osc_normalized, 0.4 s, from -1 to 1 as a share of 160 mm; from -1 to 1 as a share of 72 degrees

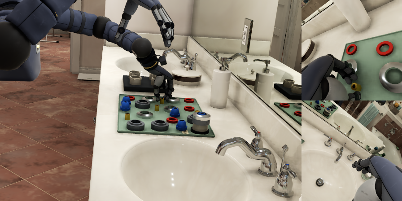R 391 -420 335, 0 0 -100, 98 -20 0, 96, tips 15 -12 123, 21 106 124, 4 106 125, -13 107 122, -28 104 102. L 582 110 28, 0 0 -100, -89 -45 0, 22, tips 15 -28 125, 23 -66 125, 6 -65 125, -10 -40 66, -22 -39 59. Base. Camera 202 -1426 497, 21 93 -29, 98 -19 8

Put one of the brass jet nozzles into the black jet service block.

[0.000, 0.000, 0.000, 0.000, 0.000, 0.000, -1.00, 0.000, 0.000, 0.000, 0.000, 0.000, 0.000, 0.000, 0.000, 0.000, 0.000, 0.000, 0.000, 0.000, 0.000, 0.000, 0.000, 0.001, -0.004, 0.000, 0.000, 0.000, 0.76, -0.001, -0.039, 0.000, 0.000, 0.032, 0.000, 0.000, 0.032, -0.002, 0.000, 0.000, 0.000, 0.000, 0.000, 0.000, 0.000, 0.000, 0.000]
